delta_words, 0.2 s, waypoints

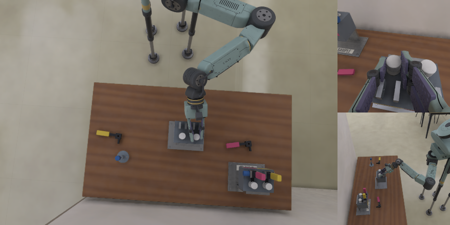R 116 961 20, 7 55 -83, -100 0 -9, 26. Base. Camera 1146, 0 99 12, 100 0 0

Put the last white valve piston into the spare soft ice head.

R down 1 near 1 open 10
